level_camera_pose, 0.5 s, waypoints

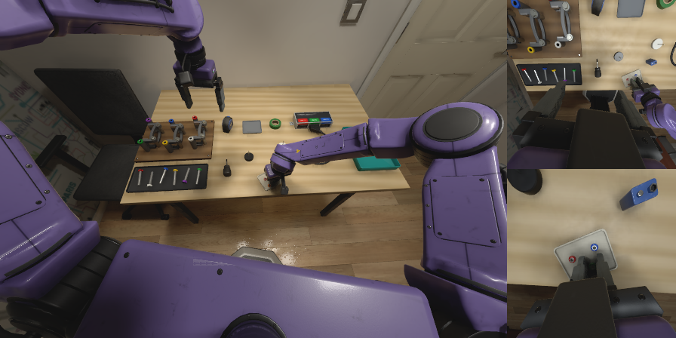R 88 636 339, -5 99 16, 96 0 29, 21. L -149 344 442, 0 100 0, 99 0 -15, 94. Camera 655, 0 85 52, 100 0 0
R522659335495599516596500529021 L463586361500600500599500485094

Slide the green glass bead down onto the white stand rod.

R522657335495599516596500529009
